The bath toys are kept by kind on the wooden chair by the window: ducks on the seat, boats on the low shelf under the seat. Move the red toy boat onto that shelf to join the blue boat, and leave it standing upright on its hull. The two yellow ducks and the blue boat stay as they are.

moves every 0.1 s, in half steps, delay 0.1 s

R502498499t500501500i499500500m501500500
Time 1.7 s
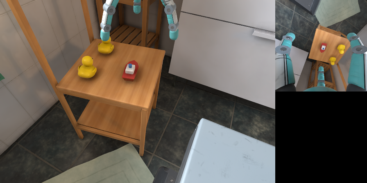C549 R508548342500600500411500546142t500418647i571541647m429541647e539437288

R503504503502496499500t500512500i490494500m510494500
R508512509507492496500
R513524519512484493500t500511499i491495499m509495499
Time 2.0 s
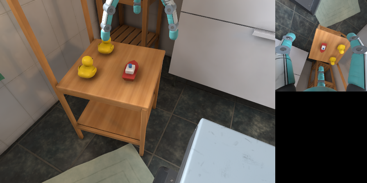C549 R508548343501600501411500545134t500425647i565538647m435538647e539438288

R517534526519476491500t500507499i491495499m509495499
R521544533522468490500t500506500i490495500m510495500
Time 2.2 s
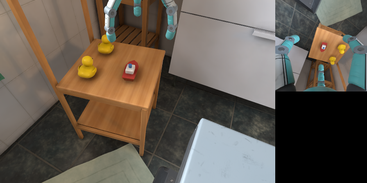C549 R509551344502600504409500541122t500431647i560534647m440534647e538438289

R523550536524464488500t500505500i490494500m510494500
R524554538524462490500t500506500i489494500m511494500
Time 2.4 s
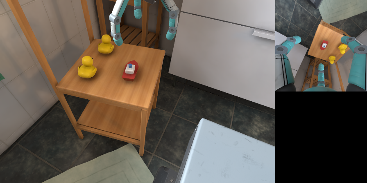C549 R511554347505599511405501533110t500435647i554531647m446531647e537439291

R524556538523460492500t500507500i490494500m510494500
R522558540521458498500t500508500i490494500m510494500
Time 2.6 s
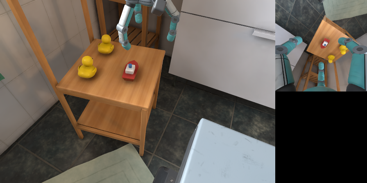C549 R513559351506598518403502522098t500439646i547528647m453528647e536441293

R521560542521458500500t500508500i490494500m510494500
R519560541520458504500t500508500i491495500m509495500
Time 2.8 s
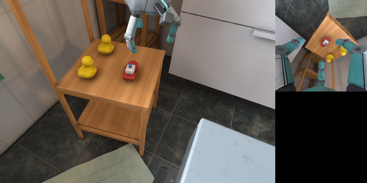C549 R514564355504597524401502510086t500443647i542524647m458524647e536443296

R519560543519458508500t500509500i496497500m504497500
R517560541515458513500t500510500i497498500m503498500
